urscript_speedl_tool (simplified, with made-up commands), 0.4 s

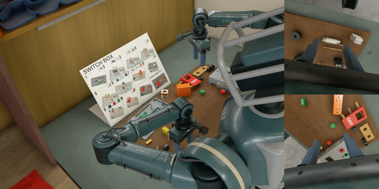R 173 733 1071, 0 100 -1, -32 0 95, 57. L 61 896 720, 0 100 -1, -73 0 -68, 60. Base. Camera 957, -8 64 76, 99 12 0

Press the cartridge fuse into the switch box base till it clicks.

right: speedl(in_tool([-0.121, 0.134, 0.050, 0.00, 0.00, 1.00]), a=5)
right: rq_move(124)
left: speedl(in_tool([0.000, 0.000, 0.000, 0.00, 0.00, 0.00]), a=5)
left: rq_move(117)
set_base([0.000, 0.000, 0.000])
